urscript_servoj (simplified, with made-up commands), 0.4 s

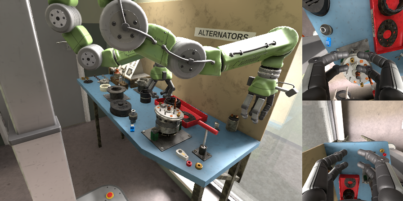R joints 22 6 47 51 132 131 -69, 526 -375 196, 0 0 -100, -100 1 0, 24, tips 19 -20 146, 18 20 147, -18 20 146, -18 -20 147. L joints -37 -10 30 91 122 145 -41, 373 -22 167, 1 0 -100, 94 -34 1, 17, tips 18 16 131, 18 -16 131, -18 -17 131, -18 16 131. Torso joints 844. Base. Camera -97 -591 500, 54 72 -43, 81 -58 4
right: servoj([0.3785, 0.1030, 0.8165, 0.8962, 2.3117, 2.2841, -1.2009])
right: rq_move(206)
right: set_thumb([0.019, -0.020, 0.146])
right: set_index([0.018, 0.020, 0.147])
right: set_middle([-0.018, 0.020, 0.146])
right: set_ring([-0.018, -0.020, 0.147])
left: servoj([-0.6471, -0.1676, 0.5299, 1.5870, 2.1315, 2.5266, -0.7084])
left: rq_move(221)
left: set_thumb([0.018, 0.016, 0.131])
left: set_index([0.018, -0.016, 0.131])
left: set_middle([-0.018, -0.017, 0.131])
left: set_ring([-0.018, 0.016, 0.131])
set_torso([0.844])
set_base([0.000, 0.000, 0.0000])

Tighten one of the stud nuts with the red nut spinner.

right: rq_move(205)
right: set_thumb([0.019, -0.020, 0.147])
right: set_index([0.018, 0.020, 0.146])
right: set_middle([-0.018, 0.020, 0.147])
right: set_ring([-0.018, -0.020, 0.146])
left: servoj([-0.6470, -0.1721, 0.5514, 1.5801, 2.1087, 2.5554, -0.7316])
left: set_middle([-0.018, -0.016, 0.131])
